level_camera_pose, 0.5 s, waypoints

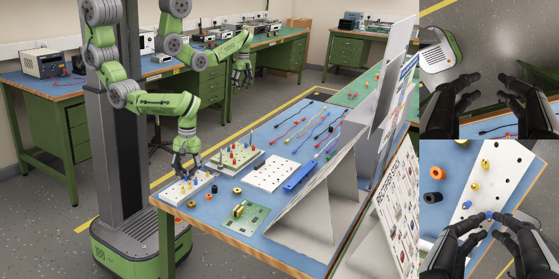R -60 637 1059, 0 100 0, -99 0 10, 10, tips 19 -12 147, 18 13 147, -18 12 146, -18 -11 146. L 189 552 1851, 0 100 0, 84 0 55, 30, tips 18 23 146, 18 -23 147, -18 -23 147, -18 23 147. Base. Camera 1472, 1 43 90, 100 -3 0
R485659515500600500401500510010t500500500i500500500m500500500r500500500 L547638713500600500584500555030t500500500i500500500m500500500r500500500 B500500500

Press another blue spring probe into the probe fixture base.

R485654515500600500401500511000t500508496i500489495m500491497r500509496 Lt500500501
